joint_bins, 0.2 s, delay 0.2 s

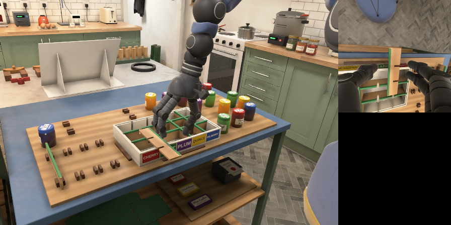R joints 20 121 -51 144 -35 -3 91, 372 -521 137, 24 14 -96, 82 51 28, 75, tips 0 -56 177, 15 43 178, -15 41 178. Torso joints 711. Base. Camera 424 172 525, -5 -90 -43, -100 3 5

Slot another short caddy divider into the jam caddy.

107 139 120 128 166 129 116 76 128 134 128 128 127 128 128 128 128 128 128 128 128
